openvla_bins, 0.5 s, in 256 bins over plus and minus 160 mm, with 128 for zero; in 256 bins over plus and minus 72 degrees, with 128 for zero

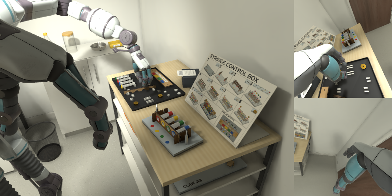R -131 41 313, 7 83 55, 99 2 -16, 119, tips 21 -14 152, 30 130 154, 6 130 155. L -22 -94 1263, 8 83 55, -66 -37 65, 20, tips 21 -38 153, 34 -78 155, 9 -78 155. Base. Camera 729, -7 -84 -54

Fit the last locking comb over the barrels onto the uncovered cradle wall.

128 128 128 128 128 128 255 128 128 128 128 128 128 128 128 128 111 103 177 130 157 148 43 128 128 128 128 128 128 128 128 128 128 128 128
